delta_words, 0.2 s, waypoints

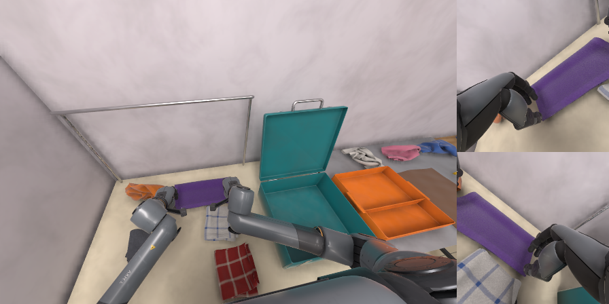R 0 611 346, -2 99 10, -18 -10 98, 26, tips 17 26 124, 25 68 125, 6 68 125, -14 68 121. L -231 611 304, -2 99 11, 18 11 -98, 26, tips 17 -26 123, 25 -68 124, 6 -68 124, -15 -69 121. Base. Head -10 45. Camera 681, 0 71 71, 100 0 0

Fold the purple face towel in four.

R right 3 up 2 near 6 tipnear 1 ccw 1 tipright 1 open 1t500500500i500500500m500500500r500500500 L right 4 up 2 away 4 tipnear 1 cw 4 close 1t500500500i500500500m500500500r500500500 B500500500
